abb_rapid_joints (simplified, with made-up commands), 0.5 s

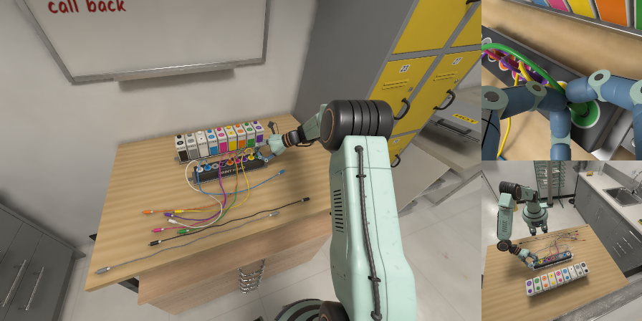R joints 25 45 82 70 62 27, 630 -85 84, 46 67 -59, 9 -69 -71, 4, tips 0 -4 134, 15 4 133, -10 4 131. Torso joints 291. Base. Camera 48 184 647, 68 -23 -70, -32 -95 0
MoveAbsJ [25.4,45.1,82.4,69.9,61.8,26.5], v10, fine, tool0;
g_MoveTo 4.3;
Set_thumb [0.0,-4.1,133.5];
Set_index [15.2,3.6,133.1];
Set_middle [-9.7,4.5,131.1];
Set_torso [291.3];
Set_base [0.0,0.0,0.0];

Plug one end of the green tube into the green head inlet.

MoveAbsJ [25.5,44.8,83.0,69.4,60.9,26.1], v10, fine, tool0;
g_MoveTo 0.0;
Set_thumb [0.0,2.2,129.1];
Set_index [6.0,3.7,129.0];
Set_middle [-6.8,4.0,129.2];
Set_base [0.0,0.1,0.0];
